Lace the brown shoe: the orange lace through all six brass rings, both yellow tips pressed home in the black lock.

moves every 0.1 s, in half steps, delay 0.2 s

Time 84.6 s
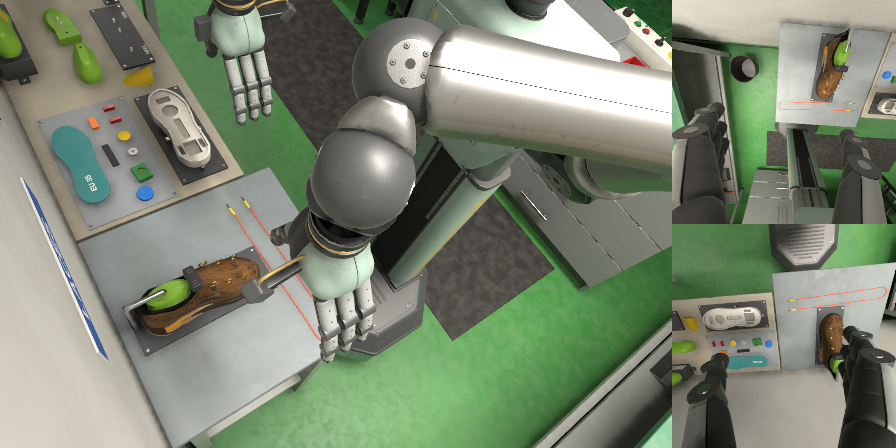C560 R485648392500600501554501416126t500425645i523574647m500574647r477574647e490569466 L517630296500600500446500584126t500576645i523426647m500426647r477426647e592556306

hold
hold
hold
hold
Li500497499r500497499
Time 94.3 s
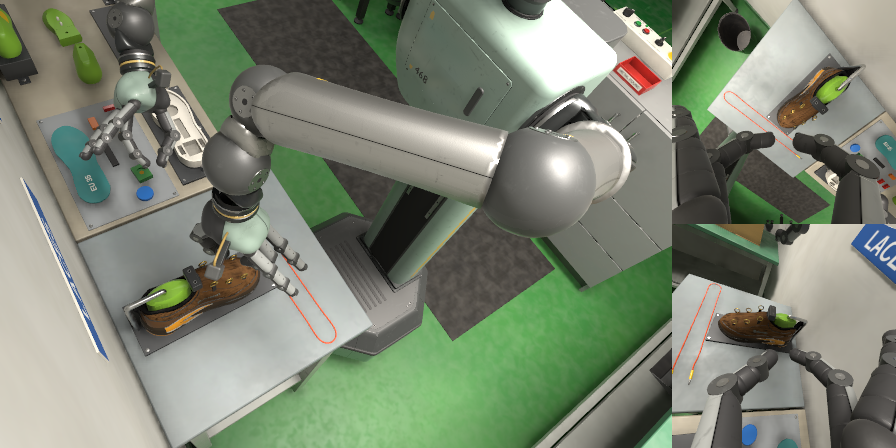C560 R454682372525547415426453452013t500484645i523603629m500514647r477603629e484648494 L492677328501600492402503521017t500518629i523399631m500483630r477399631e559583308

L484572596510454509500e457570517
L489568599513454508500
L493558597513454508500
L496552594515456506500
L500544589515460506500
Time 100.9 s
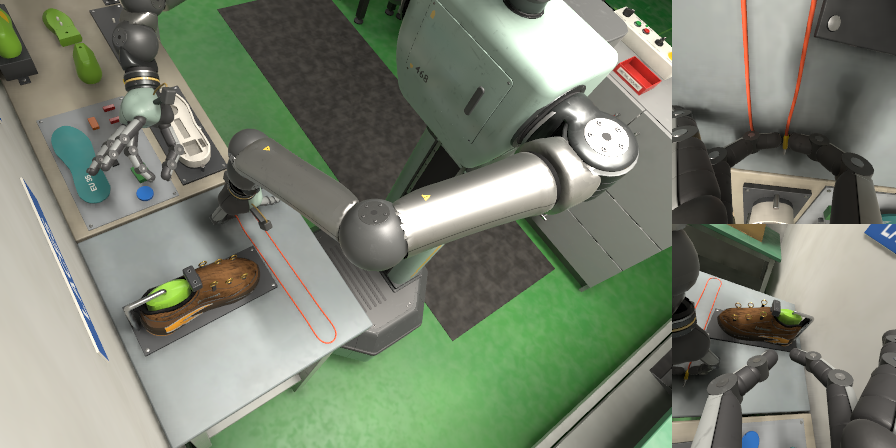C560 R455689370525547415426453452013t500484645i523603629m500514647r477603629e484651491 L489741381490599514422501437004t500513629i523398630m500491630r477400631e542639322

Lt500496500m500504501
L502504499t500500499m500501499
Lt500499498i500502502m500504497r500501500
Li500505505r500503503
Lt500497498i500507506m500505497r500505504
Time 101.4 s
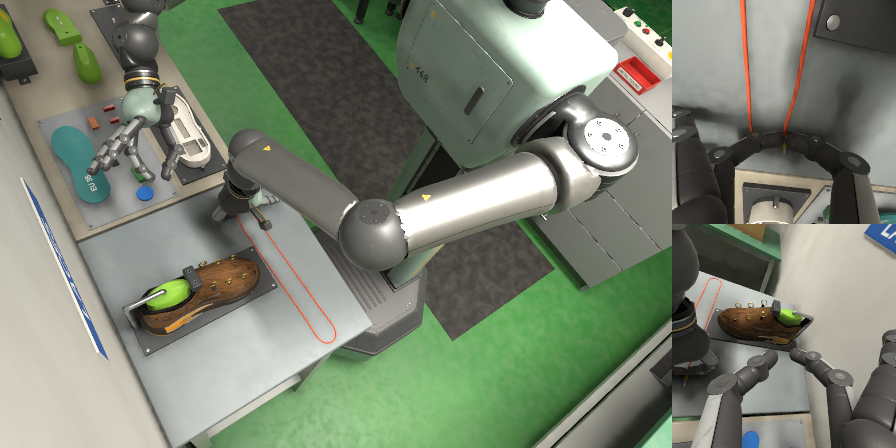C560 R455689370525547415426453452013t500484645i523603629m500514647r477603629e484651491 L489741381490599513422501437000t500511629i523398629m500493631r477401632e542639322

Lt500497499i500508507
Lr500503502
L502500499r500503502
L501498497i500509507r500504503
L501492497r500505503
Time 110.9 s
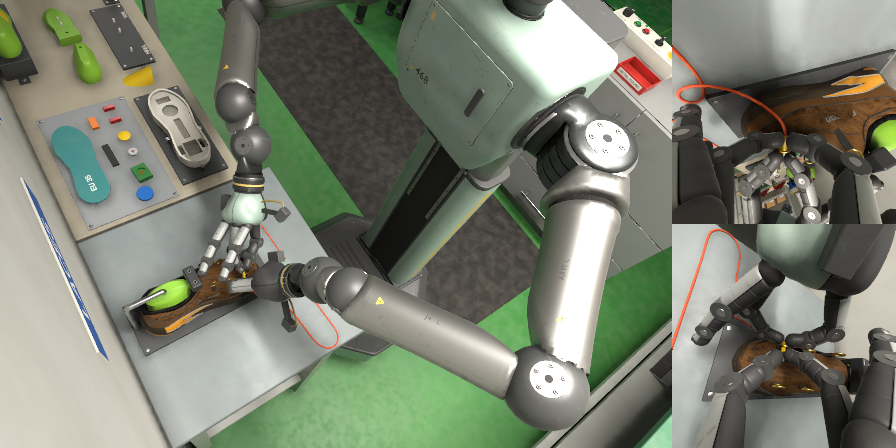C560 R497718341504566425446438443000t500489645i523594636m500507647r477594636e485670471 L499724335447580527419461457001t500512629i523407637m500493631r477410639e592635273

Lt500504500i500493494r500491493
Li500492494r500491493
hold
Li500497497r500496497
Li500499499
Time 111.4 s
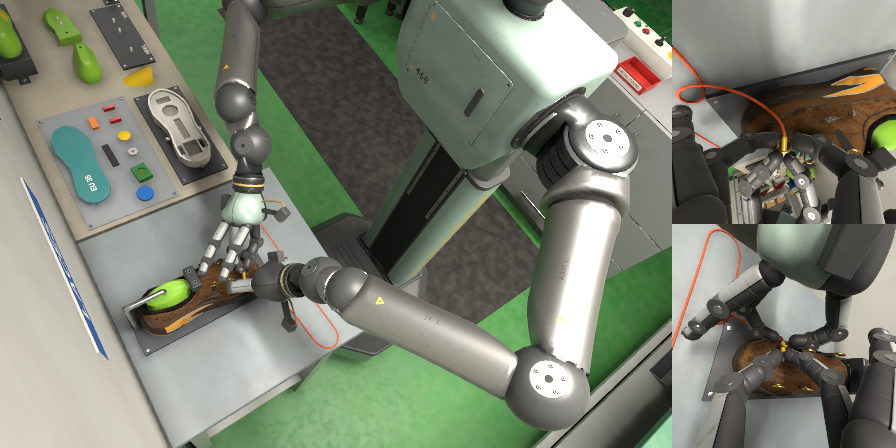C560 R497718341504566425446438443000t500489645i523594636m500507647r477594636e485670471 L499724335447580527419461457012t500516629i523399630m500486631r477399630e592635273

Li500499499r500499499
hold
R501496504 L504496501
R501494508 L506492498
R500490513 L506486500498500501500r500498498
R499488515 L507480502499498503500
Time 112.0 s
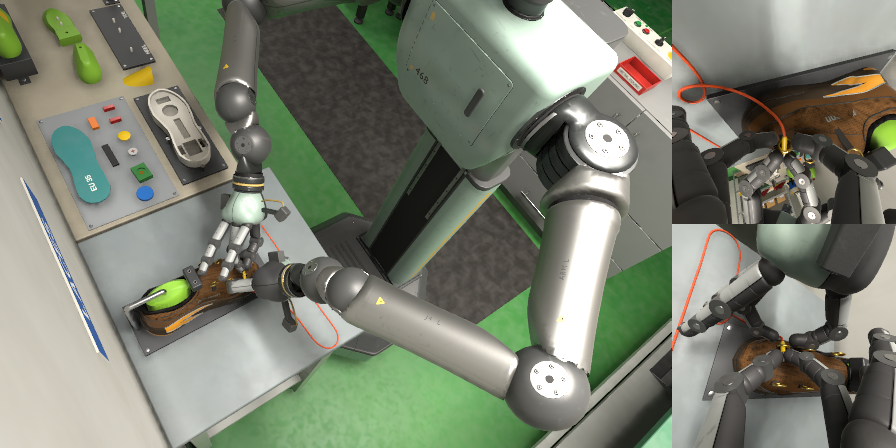C560 R497718342504566425446438443000t500489645i523594636m500507647r477594636e485670471 L499724334447580527419461457013t500517629i523398629m500486631r477399631e592634273

R496486518497500497500 L505474509496496506500
R494486519493498492500t500503498i500499501m500497499r500499501 L500470519490492508500e484484503
R492486520484498484500 L493466530488490508500
R489488518474496473500 L490466533489488510500
R487490517468494467500 L489474531491490510500
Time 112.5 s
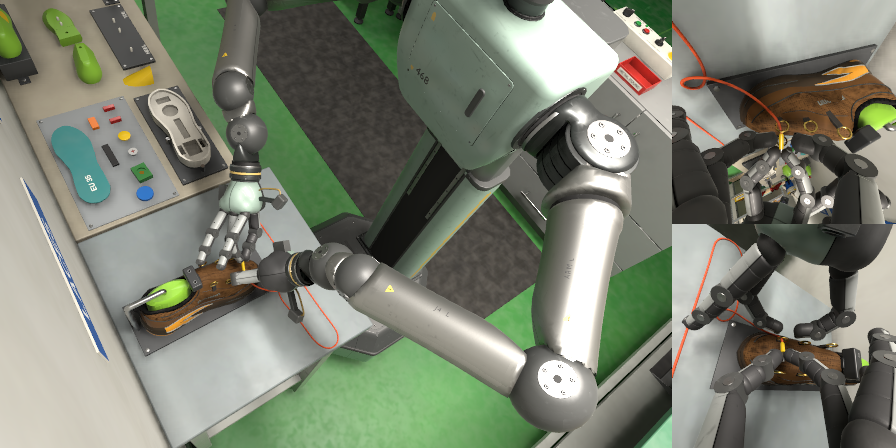C560 R496715346508561421442439446000t500490645i523593636m500507647r477593636e486668479 L499717338441579519423454455013t500517629i523398629m500486631r477399631e590631273

R486490515463494466500 L489486523492494507500
R487490513466496467500 L489496516495496504500
R491492511475496475500 L489504512
R496496508484498484500 L493506504
R501498502491500492500
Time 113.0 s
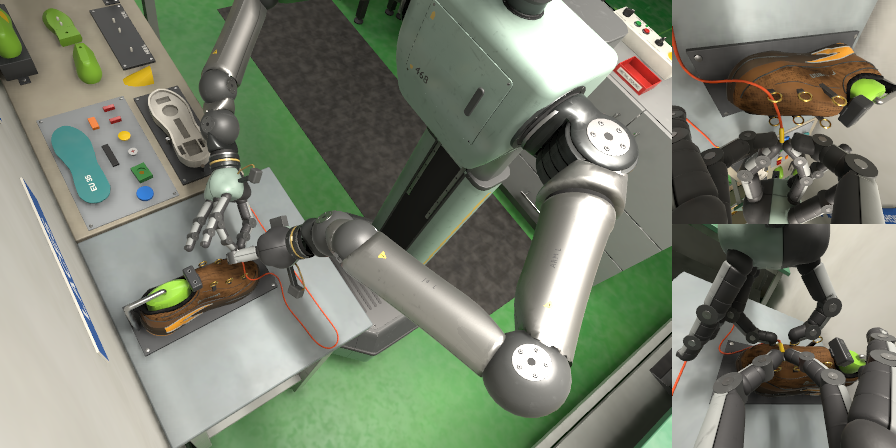C560 R492712349526532409427445460000t500490644i523593637m500507647r477593637e492671488 L495714343437577511429447454013t500517629i523398629m500486631r477399631e583631276

hold
hold
L503498501
hold
hold
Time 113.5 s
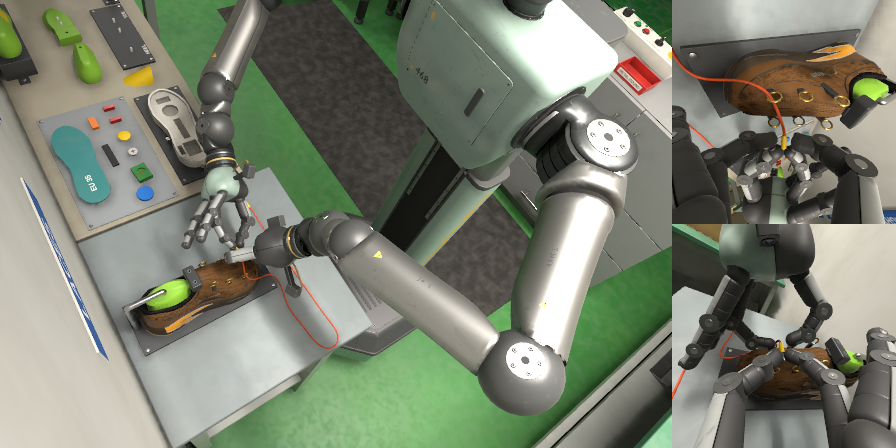C560 R492712350527527408425446462000t500490644i523593637m500507647r477593637e493672488 L495715343437577511429447454013t500517629i523398629m500486631r477399631e583632276

hold
hold
hold
L504498499
hold
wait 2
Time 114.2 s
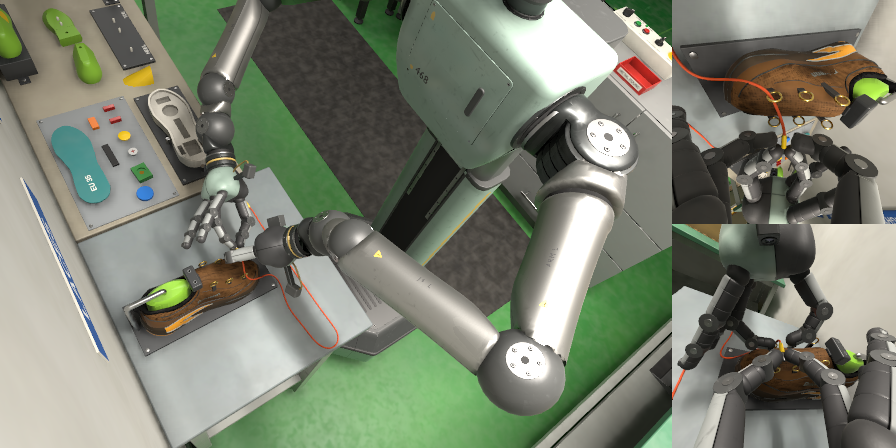C560 R492712350527527408425446462000t500490644i523593637m500507647r477593637e493672488 L495715343437577511429447454013t500517629i523398629m500486631r477399631e583632276

L501500502503494501500t500496500m500504500r500498498
L499502503507490502500t500495500m500505500
Lt500495500m500505500
Lt500496500m500505500r500498498
L502498499500498500500t500496500m500505500
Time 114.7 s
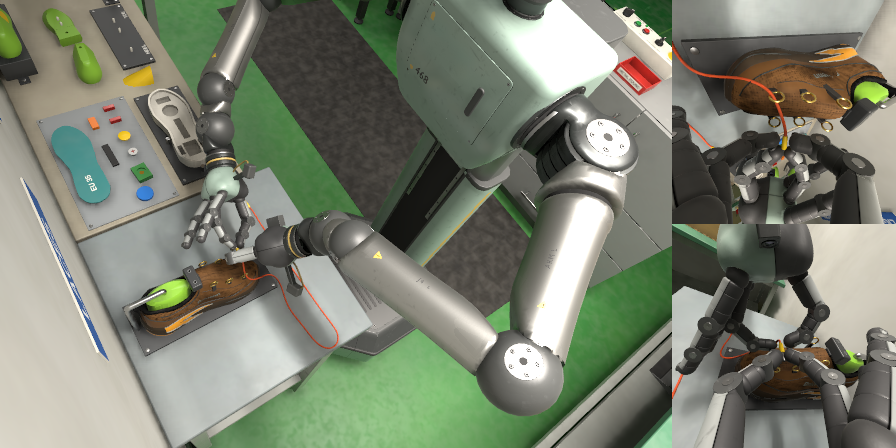C560 R492712350527527408425446462000t500490644i523593637m500507647r477593637e493672488 L494715343436576510431448449005t500513629i523398629m500490631r477399631e583633276

Lt500496500m500505500
Lt500500499i500501501m500503498r500498498
Lt500499498i500506505m500505496r500501501
Lr500504503
Lt500496498i500506505m500506497r500505504
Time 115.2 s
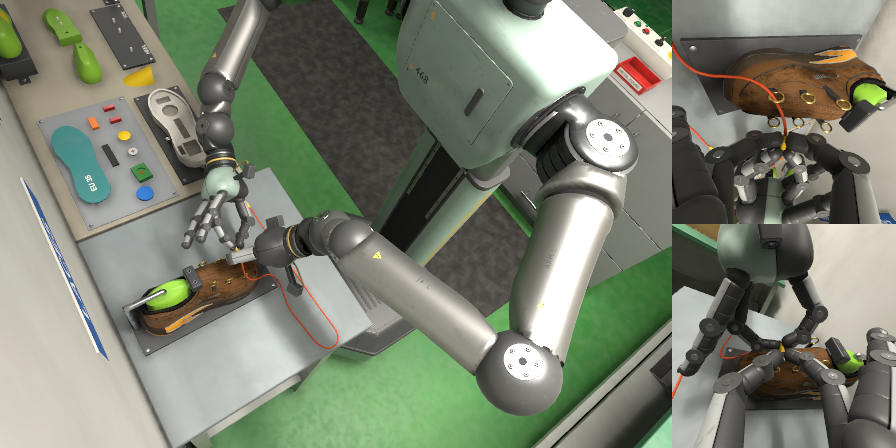C560 R492712350527527408425446462000t500490644i523593637m500507647r477593637e493672488 L494715343436576510431448449001t500511629i523399630m500492631r477400632e583633277

Rt500502500m500495498 Li500506505r500505504
Li500506505m500505498r500506504
Li500507505
Li500503502r500503502
Rt500501499m500497498 Lm500506497r500504502
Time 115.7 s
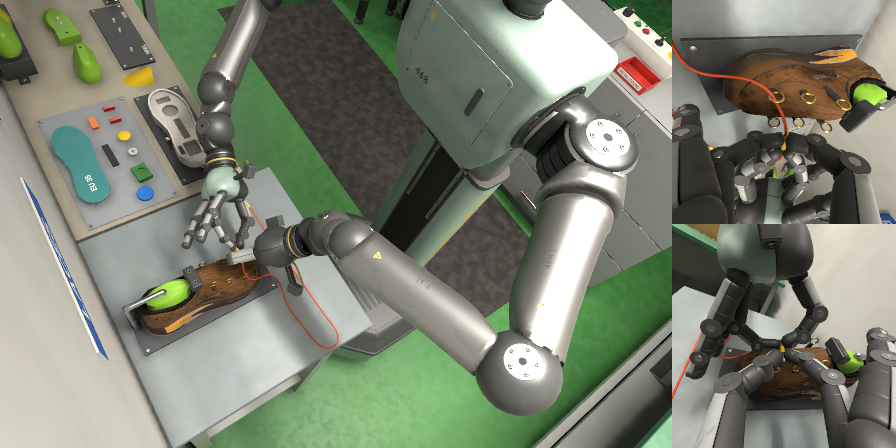C560 R492712350527527408425446462000t500490645i523593637m500507647r477593637e493672488 L494715343436576510431448449000t500511629i523408638m500493631r477409638e583633277

Rm500499500 Li500501500r500504503
Rt500499500m500501500
Li500503502r500504502
Rt500495501i500505497m500506500r500505497 Li500504503r500501500
Rt500493500i500507495m500507500r500507495
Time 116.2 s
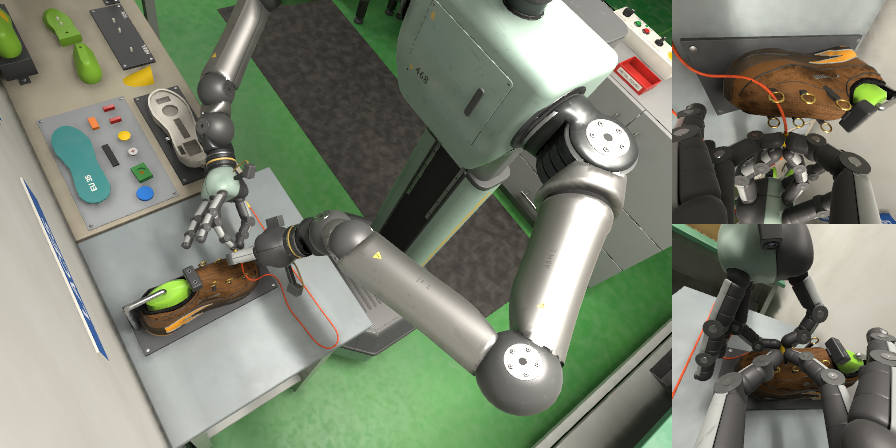C560 R492712350527527408425446462000t500490644i523593637m500507647r477593637e493672488 L494715343436576510431448449000t500511629i523411639m500493631r477413641e583633277

Rt500495500i500508494r500508494 Li500502501r500501500
Li500499499
Ri500503497r500503497
Ri500502498r500502498 Li500501500
Ri500502498r500502498
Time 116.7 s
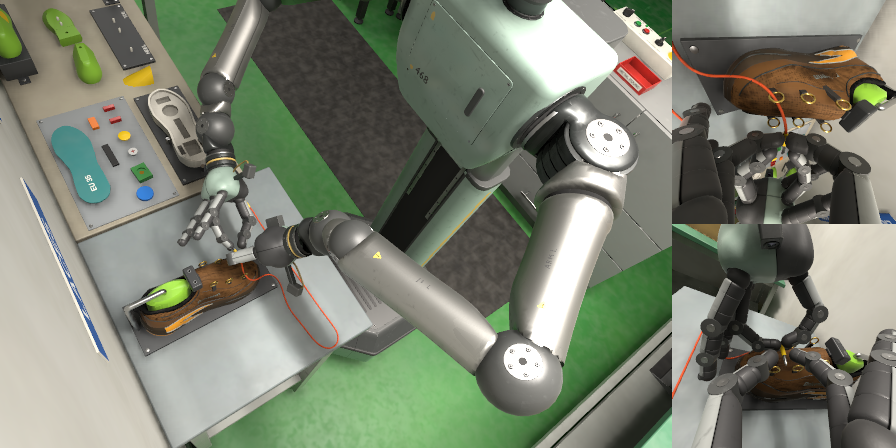C560 R492712350527527408425446462012t500484645i523600631m500514647r477600631e493672488 L494715343436576510431448449000t500511629i523413641m500493631r477416642e583633277

Ri500504496r500504496
hold
R501498504 L504498499
R499496509500498500500e494490502 L505500496497500499500
R494500513499496496500e492490501 L508502493489496493500
R488508515497492491500 L509502495483490487500
R484524516494484483500 L508502497475484481500
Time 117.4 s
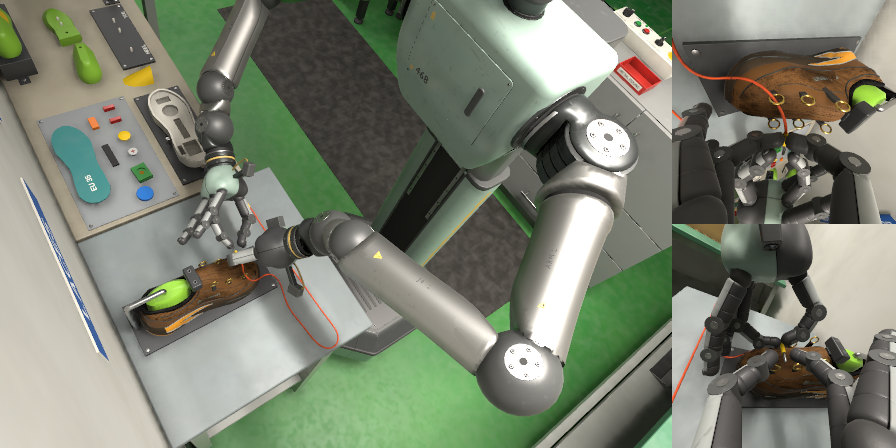C560 R491712351529527408425446461013t500484645i523600632m500514647r477600632e493670489 L495715342437578507431448450000t500511629i523415642m500493631r477416642e581632277

R483536512490476476500 L508502499466480475500
R484540508489474472500 L506502500463478472500e373460604
R488536502492478475500 L508500499463478472500e378442621
R497526492496488487500 L509502497465478476500e399440627
R508516485498494494500 L509504497468480479500e421452622
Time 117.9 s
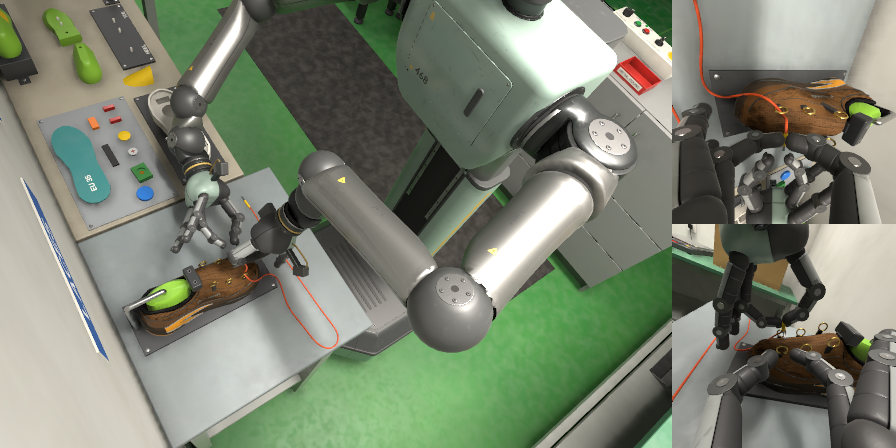C560 R487720354550511414423459451013t500484645i523600632m500514647r477600632e490674477 L497717341457586474428450453000t500511629i523415642m500493631r477416642e554622299

R510508486 L505510496478486484500e450478589
R507502489 L500514494489492491500e476492548
L499514492e489494525
R503500497 L499510496e494494515
L500504500
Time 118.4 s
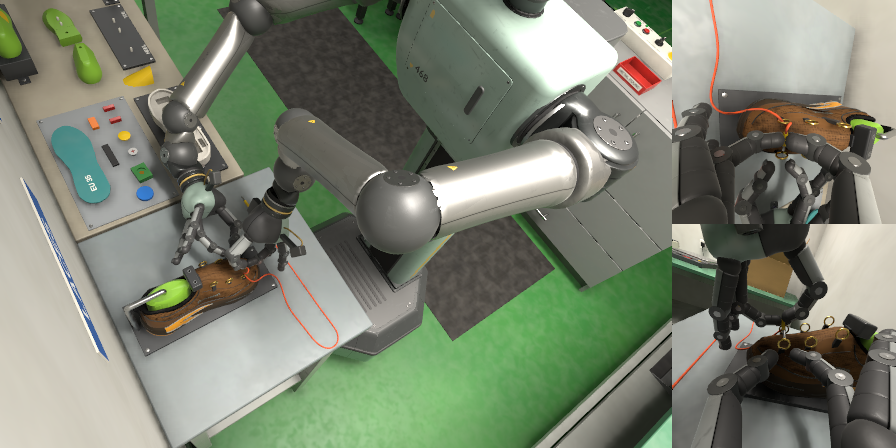C560 R488723351552509415424461449013t500484645i523600632m500514647r477600632e489675471 L498720339470584455427450453000t500511629i523415642m500493631r477416642e542615318

hold
hold
hold
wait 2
R505498496 L502498499508508506500e513482477
R506498494 L502498499518518511500
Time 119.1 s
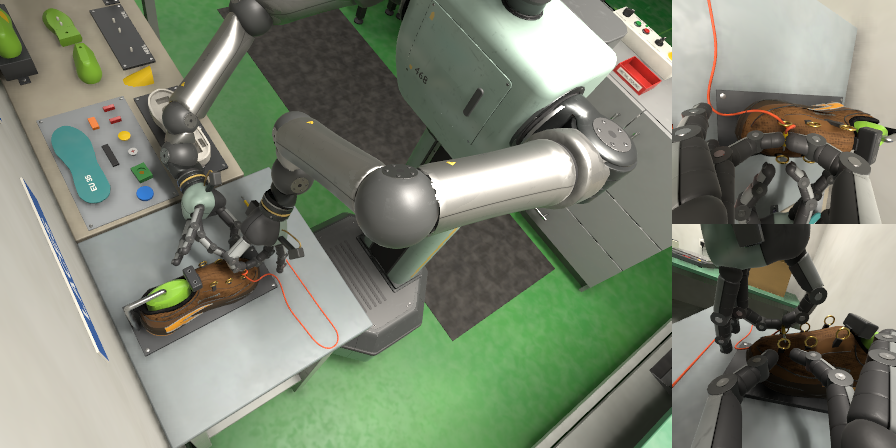C560 R488723351552509415424461449013t500484645i523600632m500514647r477600632e489675471 L497721339470584455427450453000t500511629i523415642m500493631r477416642e541615319

R508496491499500498500 L500496500518518511500
R508498491 L499498503516514509500
R505498496 L494500508511510507500
L492502513505504503500
L491504516
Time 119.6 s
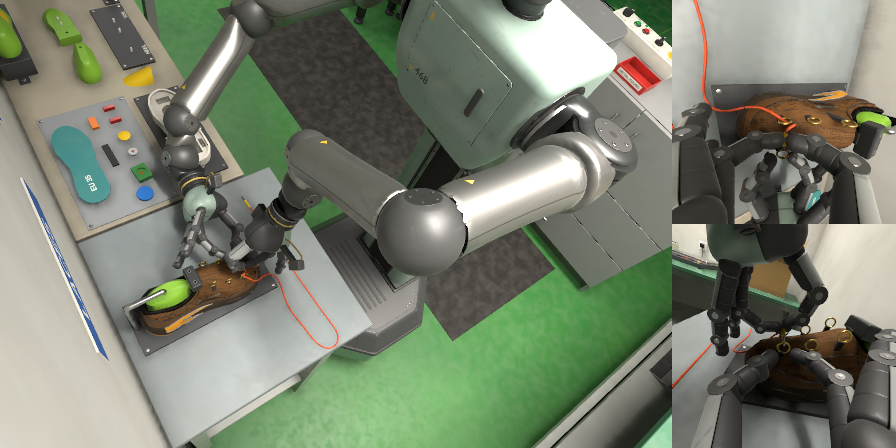C560 R489723349552508415423461449013t500484645i523600632m500514647r477600632e490676470 L496721340459587471425450456000t500511629i523415642m500493631r477416642e548612307

L492504513
L493502511
L496502508
hold
hold
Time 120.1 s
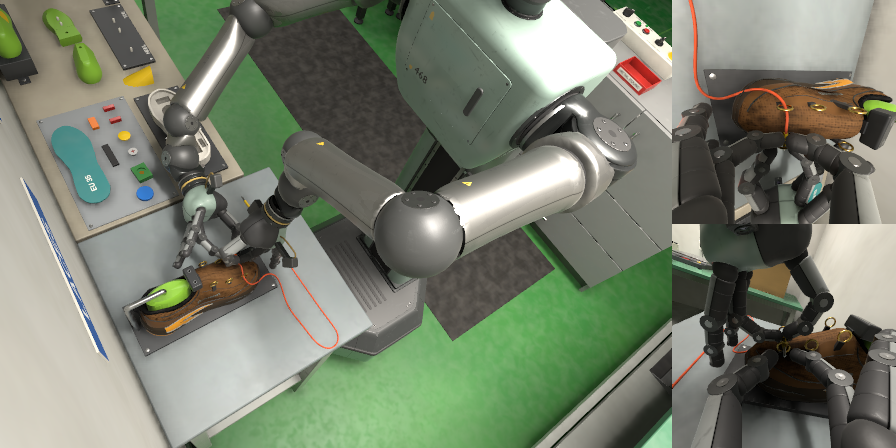C560 R489723350552508415423461449013t500484645i523600632m500514647r477600632e490676470 L493722343459587472425450456000t500511629i523415642m500493631r477416642e546613310

hold
hold
L502498499
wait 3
Rt500503500i500503498m500496500r500503498
Rt500505500m500494500
hold
Rt500505500m500494499
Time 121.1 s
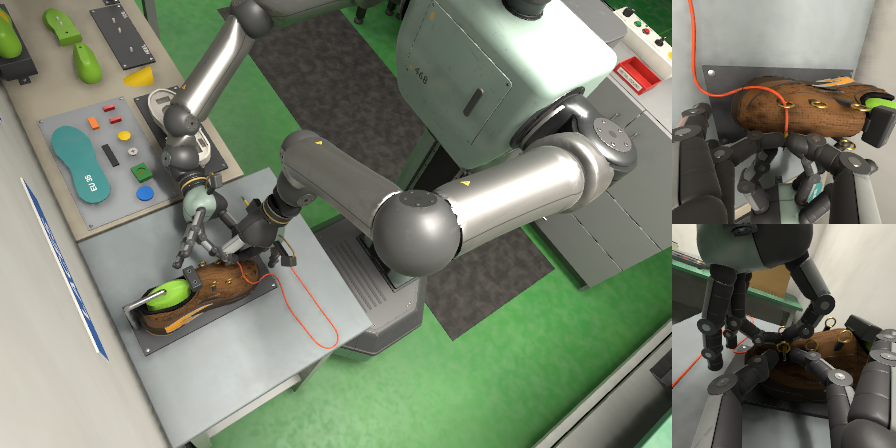C560 R489723350552508415423461449009t500486645i523601630m500512647r477601630e490676470 L493722344459587472425450456000t500511629i523415642m500493631r477416642e546614310

Rt500505500m500494499
Rm500499499
Rt500501500m500498499
Rt500502499i500497503m500495498r500497503
Rt500501499i500494505r500494505
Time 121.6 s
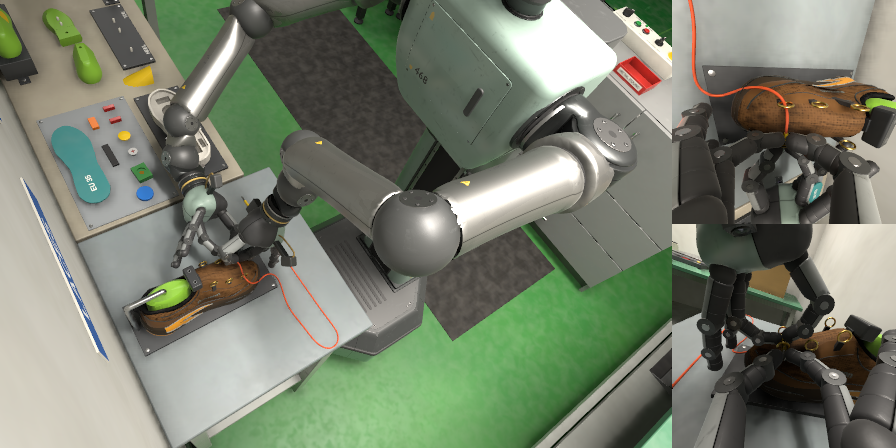C560 R489723350552508415423461449001t500490645i523602629m500509647r477602629e489676470 L493722344459587472425450456000t500511629i523415642m500493631r477416642e546614310

Rt500502499m500494498
Ri500497503r500497503
Ri500497503r500497503 Lt500498499m500503499
Ri500497502r500497502 Lt500499500m500501500
Ri500499501r500499501 Lt500501500m500499500
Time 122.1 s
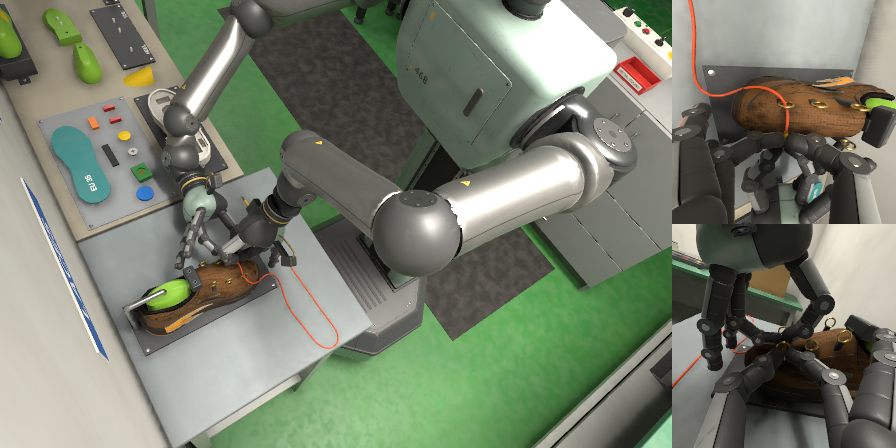C560 R489723350552508415423461449000t500490645i523597634m500508647r477597634e489676470 L493722344459587472425450456000t500511629i523415642m500493631r477416642e546614310

hold
Lt500502500m500498500
Lt500502500m500498500
Lt500506500i500499499m500495500r500499499
Li500491494m500494499r500491494
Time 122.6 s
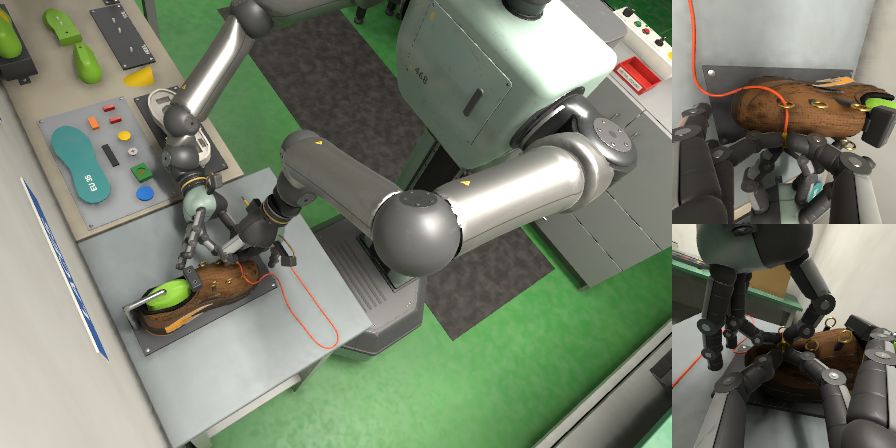C560 R489723350552508415423461449000t500490645i523596635m500508647r477596635e490676470 L493722344459587472425450456003t500512629i523415642m500491632r477416642e546614310

Lt500504499i500488492r500489493
Li500489493r500489493
Li500492494r500492495
Li500493495r500493495
Li500494496r500494495
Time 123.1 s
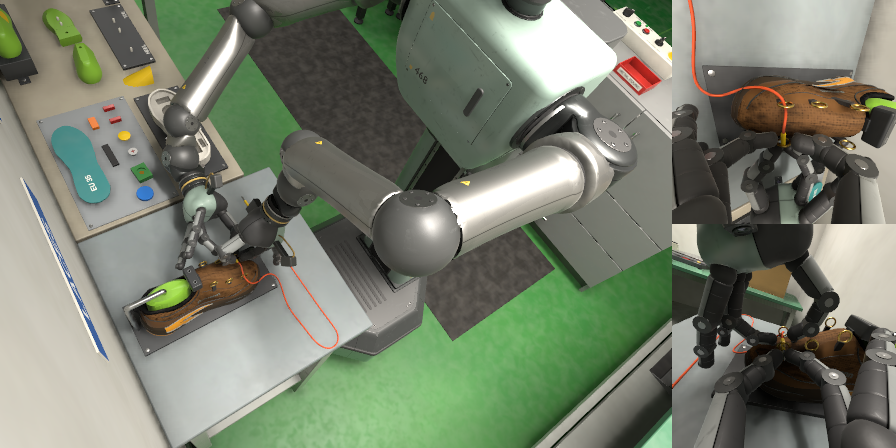C560 R489723350552508415423461449000t500490645i523596635m500508647r477596635e490676470 L493722344459587472425450456013t500517629i523403634m500486631r477404634e546614310

hold
R503498501 L504496501t500500501
R499500504 L505492503i500499499r500498499
R496502508 L506486506503500501500
R493502511 L506484511507502502500
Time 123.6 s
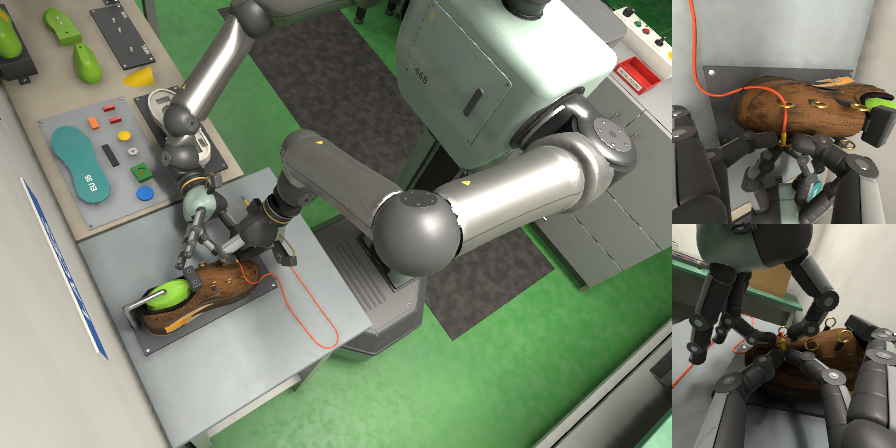C560 R489723350552508415423461449000t500490645i523596635m500508647r477596635e489676471 L494721344459587472425450456013t500517629i523399631m500485631r477398629e546613310

R492502513 L497484516516506503500
R490502514 L486486522527510506500
R491498516508504504500 L479486526537514509500e547508433
R494488519515510508500 L475488527541514509500
R495478523521516512500 L475490527537512509500
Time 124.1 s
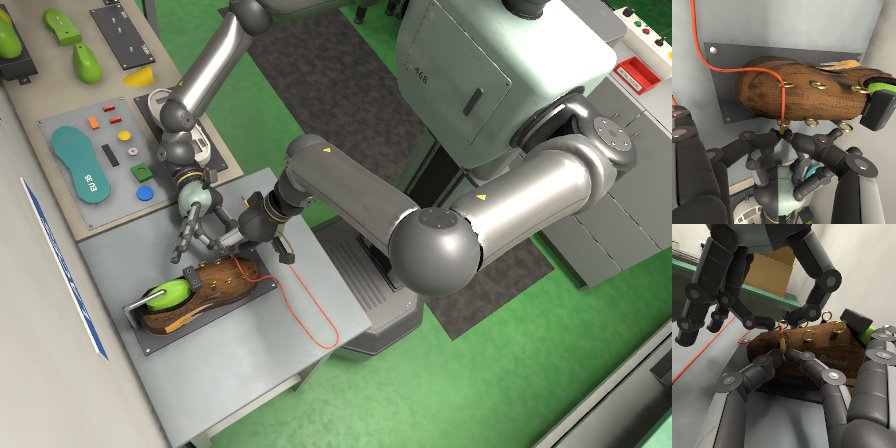C560 R485724354551510415423462449000t500490645i523596635m500508647r477596635e489674473 L491718350454588492424456452013t500517629i523399631m500485631r477397629e553612300

R494472525527520516500 L479498524526510508500
R492468526529522518500 L483504518515506506500
R494470525527522516500 L487508513
R496474520524518515500 L494506506503502501500
R498480513518514511500
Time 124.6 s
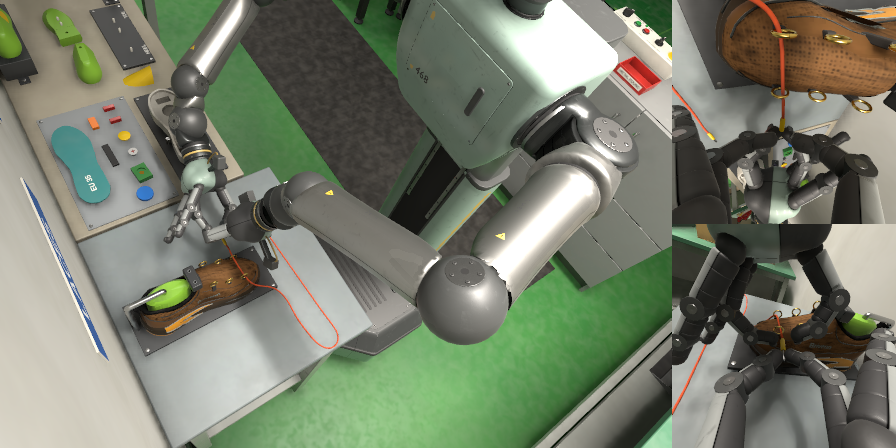C560 R483718360532537413419462454000t500490645i523596635m500508647r477596635e491666490 L485718356450586513423462449013t500517629i523399631m500485631r477397629e559618293

R500484506511508507500
R501494504
hold
R502500499500500500500
hold
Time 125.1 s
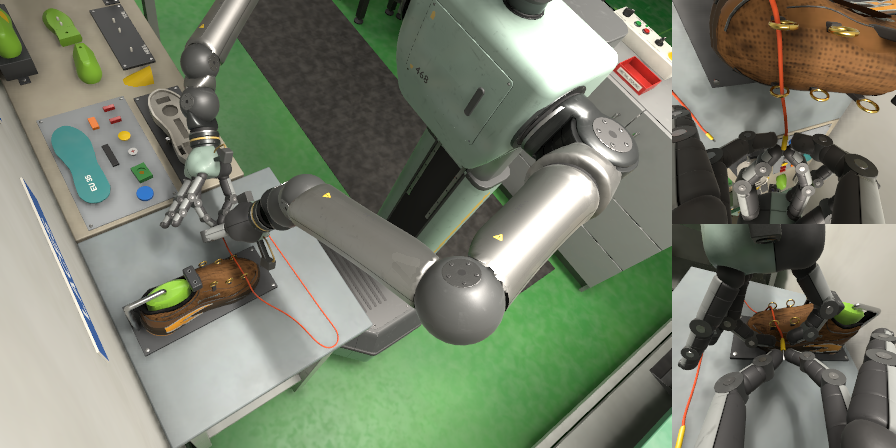C560 R482715363524547415419462456000t500490645i523596635m500508647r477596635e490662494 L485719356450585514422462450013t500517629i523399631m500486630r477397629e559619293

hold
L502498499
hold
R504498499
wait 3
Rt500503499i500501499m500496499r500501499 L502500499503506503500t500496500m500503500
L502502499506510506500t500495500m500505500
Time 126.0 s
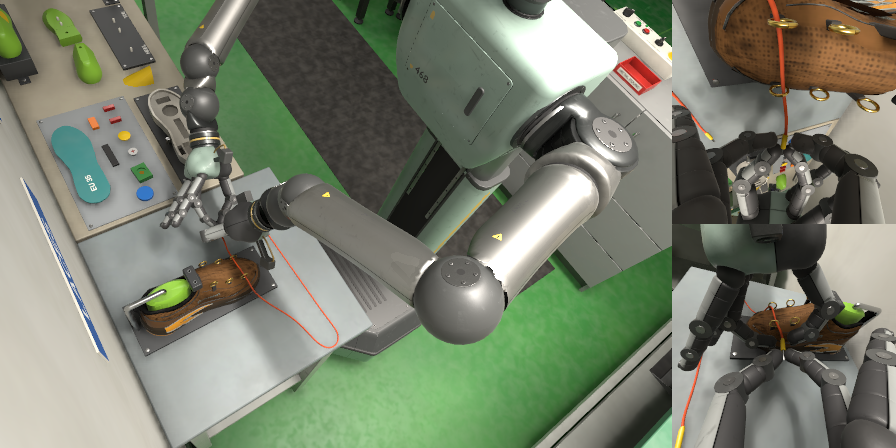C560 R482716362524547415419462456000t500490645i523596635m500508647r477596635e490662493 L484719356450585514422462450013t500517629i523399631m500486630r477397629e559619293

Lt500495500
Lt500496500m500505500
Lt500496500m500505500
L502498499t500496500m500505500
Lt500500499i500499499m500502499
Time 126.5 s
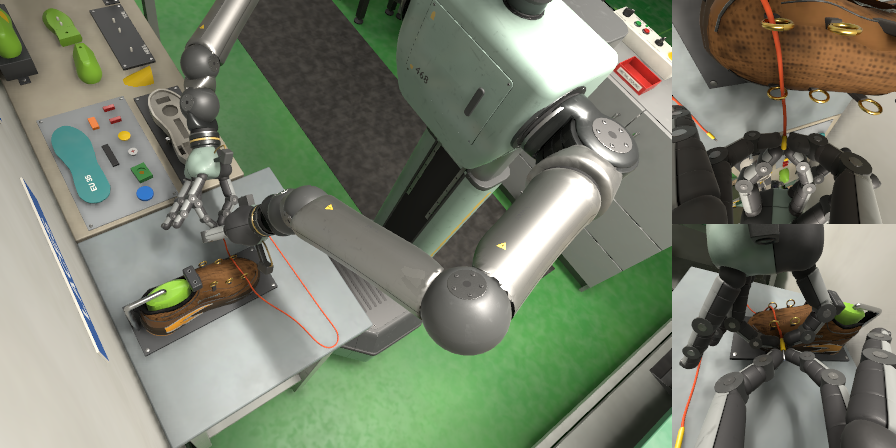C560 R482716362524547415419462456000t500490645i523594636m500508647r477595636e490662493 L484719356448584518421462452003t500512629i523399631m500491631r477397629e561620290

Lt500499498i500501501m500504497r500503503
L504498499501502502500t500499497i500504503m500504496r500506505
Lt500496498i500506504m500505497r500506505
L504500499500500500500i500506504r500506505
Li500506505r500506505
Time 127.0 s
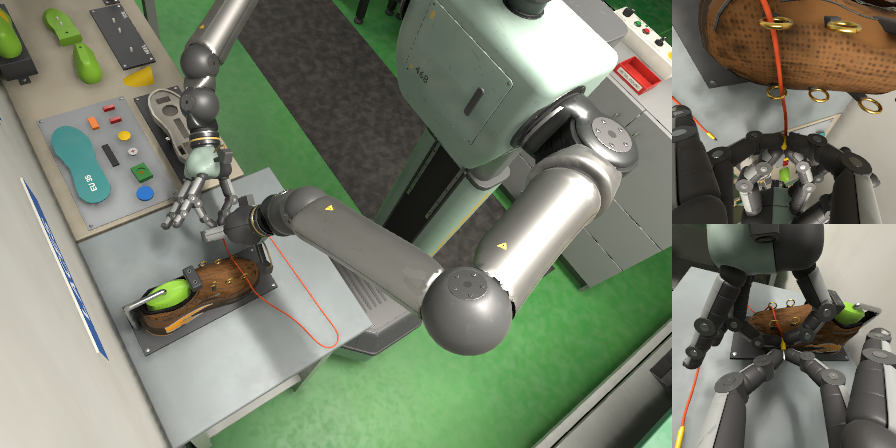C560 R482716362524547415419462456000t500490645i523594636m500508647r477594636e490662493 L484719356448583519421461453001t500511629i523403634m500492630r477402633e562620290

L502498499i500507504r500506505
Li500507504r500503502
Rt500502499i500502498m500497499r500502498 Li500503502m500505498
Rt500501500i500501499m500499500r500501499 Li500504503
Rt500499500i500501500m500501500r500501500 Lr500502501
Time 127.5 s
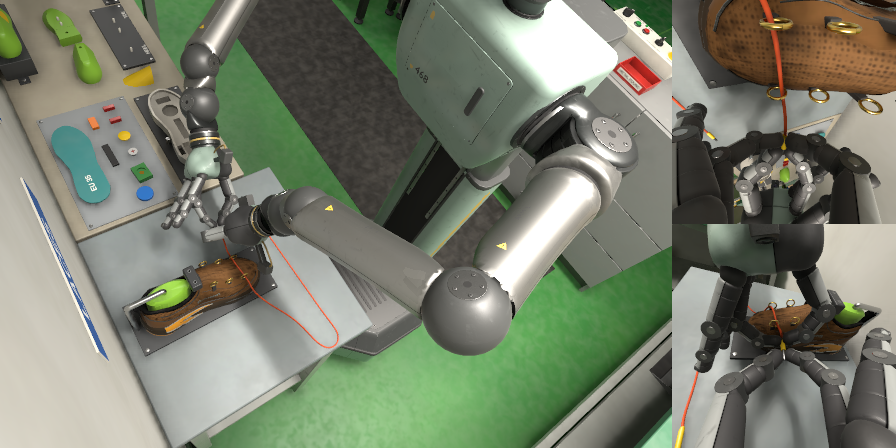C560 R482716362524547415419462456000t500490645i523594636m500508647r477594636e490663493 L484719356448583519421461452001t500510629i523412640m500492630r477408638e562620290

Li500504502r500504502
Rt500499500m500501500
Rt500498500i500501499m500501500r500501499 Lr500504503
Rt500496500i500499501m500503500r500499501 Lr500504502
Rt500494500i500502499m500506500r500502499
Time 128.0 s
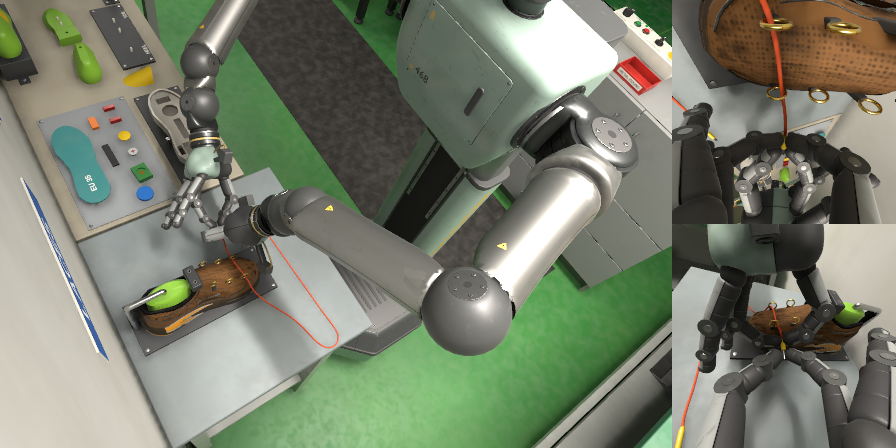C560 R482716362524547415419462456003t500489645i523594636m500510648r477594636e490662493 L484719356448583519421461452001t500511629i523415642m500492631r477412640e562620290

Rt500496500i500505496m500505499r500505496 Lm500505497r500501501
Ri500506495m500503499r500506495 Lr500501500
hold
Lr500501500
Ri500504496r500504496
hold
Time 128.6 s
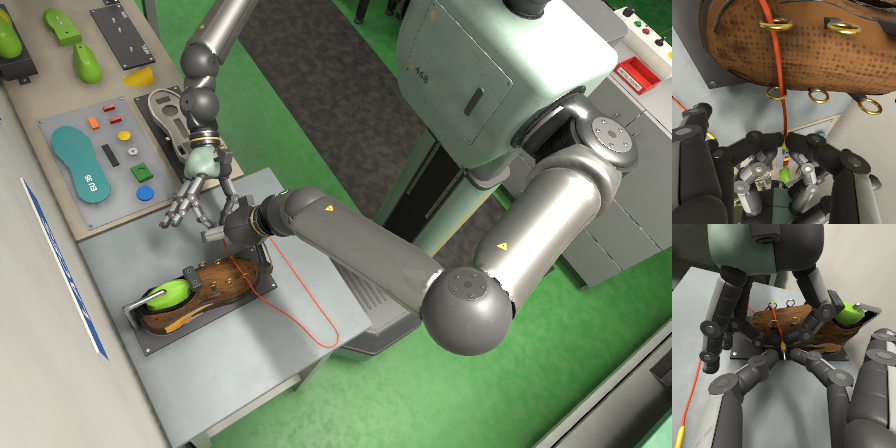C560 R482716362524547415419462456013t500484645i523599633m500515647r477599633e490662493 L484719356448583519421461452000t500511629i523415642m500492631r477415642e562620290

Ri500504496r500504496
R501496502i500502498r500502498 L504498499
R500494506 L505496496
R499494511 L506484494504500501500
R498494513i500502498r500502498 L508468493507500502500
R498494511 L507450496509502503500e525474481
R498494507 L506434500514502504500
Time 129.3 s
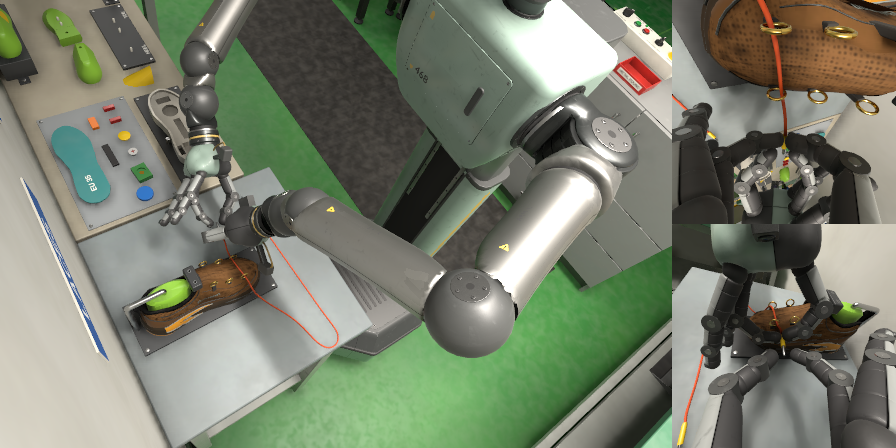C560 R481715364524547415419462456013t500484645i523597634m500515647r477597634e491661495 L485717355448583520421462452000t500511629i523415642m500492631r477415641e564619288

R499496504 L508422499516502505500
L509412497517504507500
R501498502 L508402493518506509500e555468469
R501498502 L509392490518508511500e563464468
R499498504 L511386488519508513500e566468471
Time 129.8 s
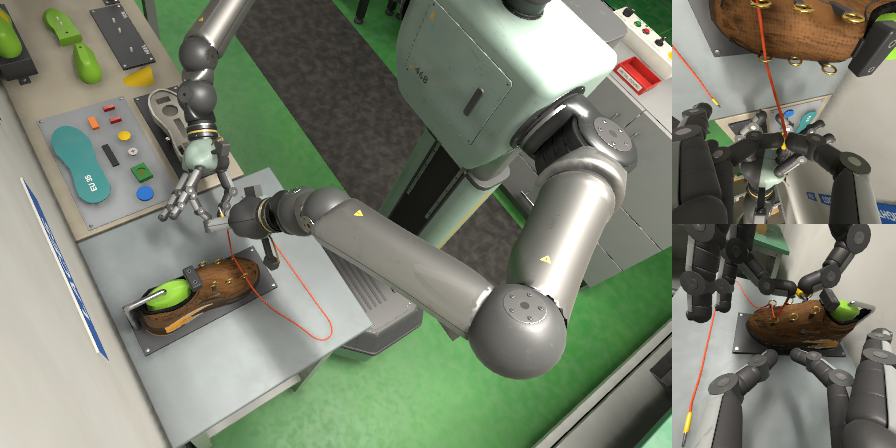C560 R480714366524547415419462456013t500484645i523595635m500515647r477595635e491660496 L486697355445577532421465449000t500511629i523415642m500492631r477415641e576610280

L511384488519508513500
R501496504 L511382488519508513500
R501496502 L511384488517508513500
R499498503 L511386488517508513500e551482489
R499498503 L510384486519510513500e548482492
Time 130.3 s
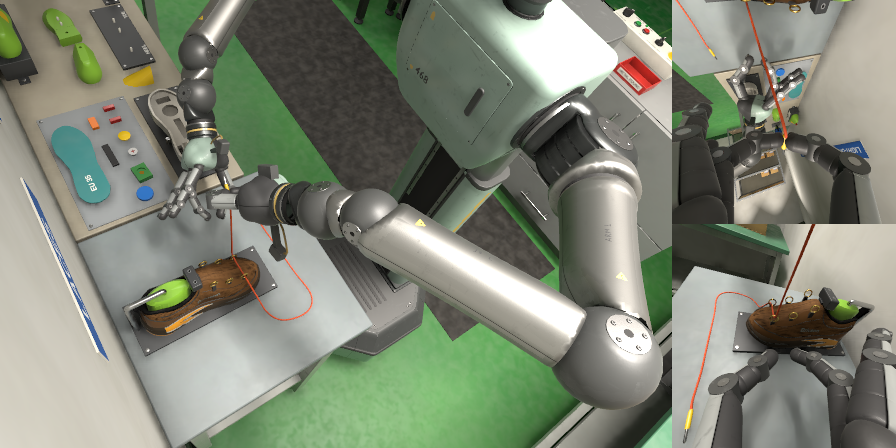C560 R480714367524547415419462456013t500484645i523595635m500515647r477595635e491660497 L488666352440563549422465448000t500511629i523415642m500492631r477415641e594603274

R501496504 L511396482518508511500
R501496504 L516414473514506510500
L528454451508504506500
R501498502 L540500423
R499498503 L548534404
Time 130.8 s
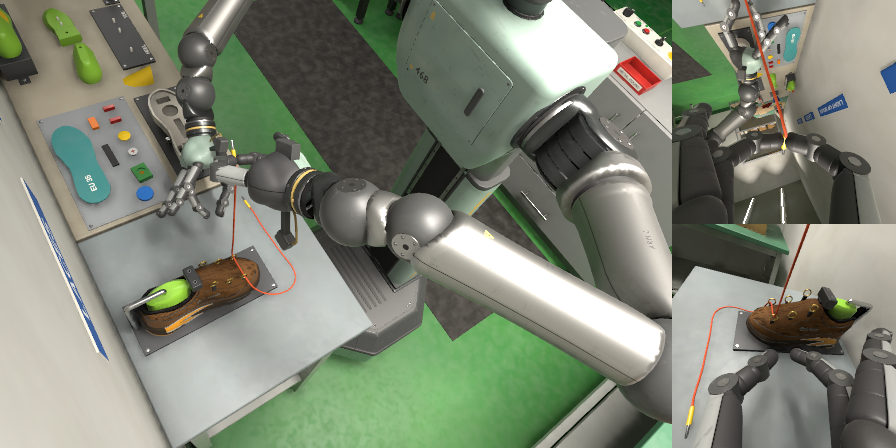C560 R479714367524547415419462456013t500484645i523595635m500515647r477595635e491659497 L491639346438549561422465448000t500511629i523415642m500492631r477415641e609602271

L553554394497500499500e575532490
R501496502 L554560391495498497500e570526495
R501496504 L553558394495498497500e559522501
R500498506 L548562399494498496500
L544570405494498496500
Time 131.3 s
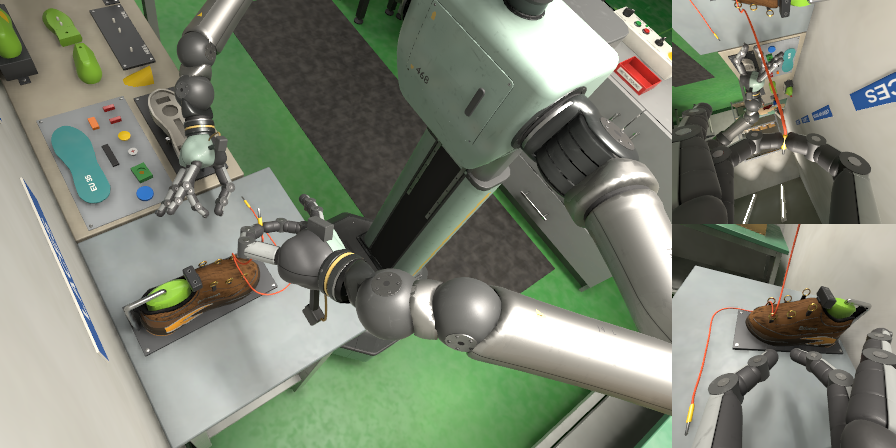C560 R479713368524547415419462456013t500484645i523595635m500515647r477595635e491659498 L504650319438551560422465448000t500511629i523415642m500492631r477415641e629610268

R499498503 L528586427494498496500
R499498503 L512604447492496494500
R499496503 L501620464489496493500
R500496500503502503500 L493626473489496493500e461520492
R508490487511504509500 L489626480490496495500e450522496
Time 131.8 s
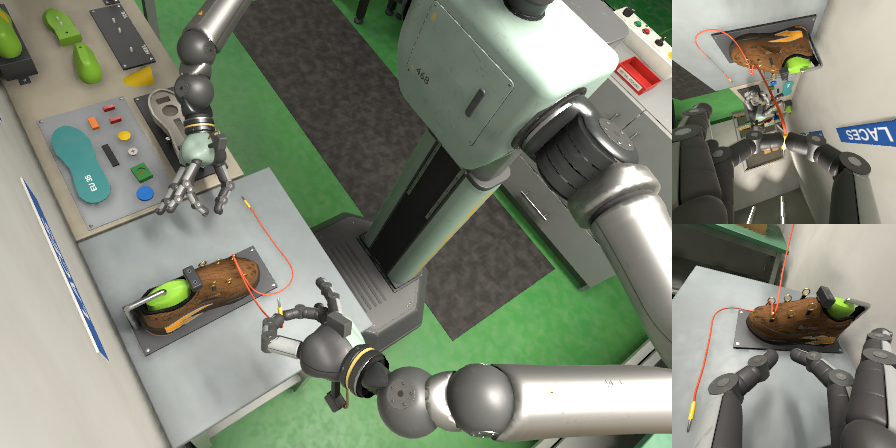C560 R478713368524547415419462456013t500484645i523595635m500515647r477595635e491659498 L512674298439556555422465449000t500511629i523415642m500492630r477415641e632617268

R518484471521506512500 L488620489492496496500
R528476452529510518500 L481608513495500497500
R533472442535512524500e456500420 L472590535498504501500
R537472439539514527500e447496387 L464576556503506503500
R533472440539514527500 L462566568506508504500
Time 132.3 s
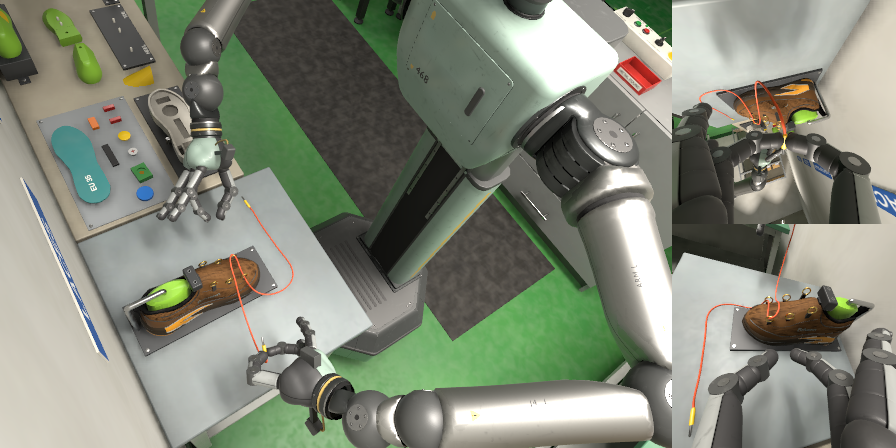C560 R482710361513563424420461454013t500484645i523595635m500515647r477595635e485658487 L507706297441562551420465450000t500511629i523415642m500492630r477415641e617625267

R532474439537512528500 L462558574504508505500
R532478439534512526500e463456322 L465552573504506505500
R530492446528510520500e478448347 L470538567503504503500
R527508455517506513500e493454386 L476522561
R518524471508504506500e500474437 L481510551
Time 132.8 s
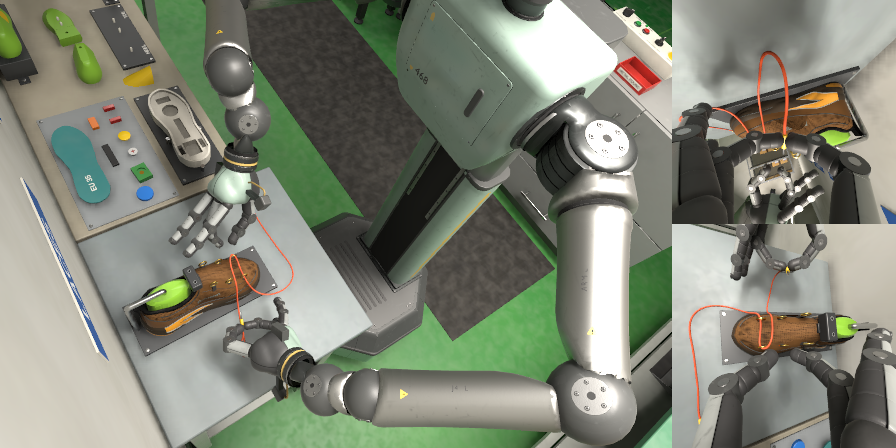C560 R490704345487584448425457450013t500484645i523595635m500515647r477595635e474651447 L497724315442558558418464454000t500511629i523415642m500492630r477415641e601637270

R509526482e502494470 L486502545
R501524489 L491498528
R497522492 L494498515
R498516494
R499510498
